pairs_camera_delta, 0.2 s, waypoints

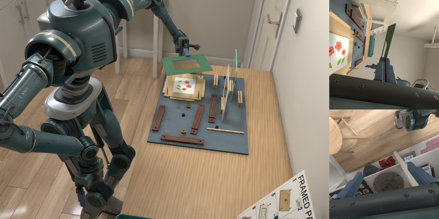R -256 287 1224, -4 79 61, 34 -56 75, 110. L 116 -266 1732, 16 56 -81, -3 -82 -57, 1. Base. Camera 1003, 4 -79 -61

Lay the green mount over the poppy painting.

R: position x=+0 y=+0 z=+0 | L: position x=-34 y=-4 z=+23 rotation rx=-1.3 ry=-16.3 rz=-10.8 grip=-1 | base forward=+0 left=+0 turn_left=+0.0
